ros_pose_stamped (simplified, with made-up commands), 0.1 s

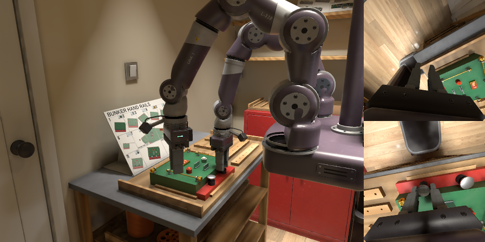R 338 -24 74, -1 -1 -100, 0 100 -1, 32. L 346 273 180, 0 0 -100, 76 -64 0, 22. Base. Camera -61 855 494, 53 -81 -24, -84 -55 -3
right_pose: {position: {x: 0.3383, y: -0.0236, z: 0.0745}, orientation: {x: 0.002, y: -1.000, z: 0.003, w: 0.003}}
right_gripper: {position: 0.0316}
left_pose: {position: {x: 0.3464, y: 0.2726, z: 0.1796}, orientation: {x: 0.907, y: 0.422, z: -0.001, w: 0.000}}
left_gripper: {position: 0.0218}
base: {forward: 0.0000, left: 0.0000, turn_left: 0.000}

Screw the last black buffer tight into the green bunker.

right_pose: {position: {x: 0.3232, y: -0.0216, z: 0.0747}, orientation: {x: 0.002, y: -1.000, z: 0.002, w: 0.001}}
right_gripper: {position: 0.0306}
left_pose: {position: {x: 0.3461, y: 0.2724, z: 0.1798}, orientation: {x: 0.907, y: 0.422, z: 0.000, w: 0.000}}
base: {forward: 0.0001, left: -0.0002, turn_left: 0.000}
